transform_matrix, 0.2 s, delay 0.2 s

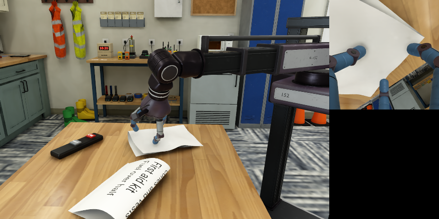R 678 -274 945, -13 -38 -91, -30 -86 40, 76, tips 0 -41 147, 42 24 147, -42 24 147. Camera 1148 289 1260, -65 -69 -31, -73 68 1
matrix: 0.944 -0.302 -0.131 0.678 -0.329 -0.864 -0.382 -0.274 0.002 0.404 -0.915 0.945; gripper: 0.076; thumb: 0.000 -0.041 0.147; index: 0.042 0.024 0.147; middle: -0.042 0.024 0.147

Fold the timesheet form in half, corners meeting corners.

matrix: 0.938 -0.332 -0.103 0.675 -0.348 -0.893 -0.286 -0.283 0.003 0.304 -0.953 0.936; gripper: 0.077; index: 0.042 0.025 0.147; middle: -0.043 0.024 0.147
